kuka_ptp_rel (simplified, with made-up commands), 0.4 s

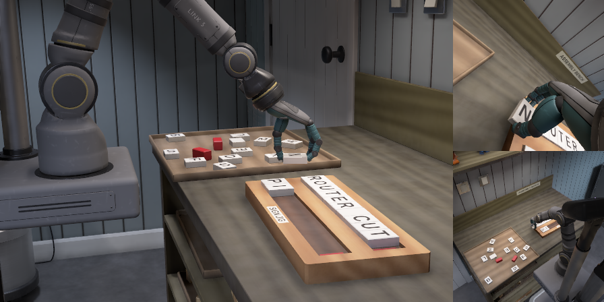R joints -5 13 -16 124 7 6 -2, 488 -68 72, -1 0 -100, 97 -24 -1, 42, tips 13 11 105, 17 65 106, 3 66 105. Torso joints 517. Base. Camera 99 -1239 369, 20 95 -23, 98 -21 -3

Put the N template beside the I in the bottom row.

PTP_REL {A1 42.63, A2 1.62, A3 32.17, A4 1.00, A5 23.98, A6 1.35, A7 -41.24}
GRIP(27.7)
SET_torso({t1 0.9})
